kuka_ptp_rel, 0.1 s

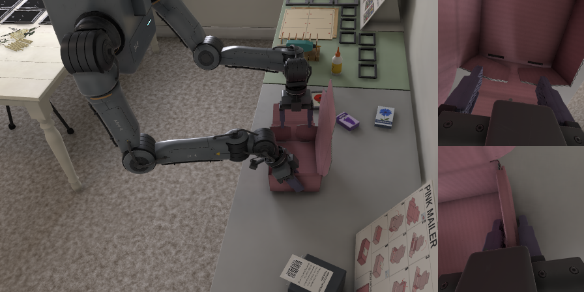R joints 4 2 -16 88 7 -62 6, 550 -154 32, 50 3 -87, 6 -100 0, 24. L joints 29 -10 3 63 -77 -96 -7, 533 79 85, 1 -8 -100, -100 -6 -1, 81. Torso joints 609. Base. Camera 561 -1127 1131, -18 71 -68, 98 16 -10

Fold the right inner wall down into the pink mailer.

R: PTP_REL {A1 0.00, A2 -0.05, A3 0.11, A4 0.04, A5 -0.11, A6 -0.02, A7 0.00}
R: GRIP(6.9)
L: GRIP(81.9)
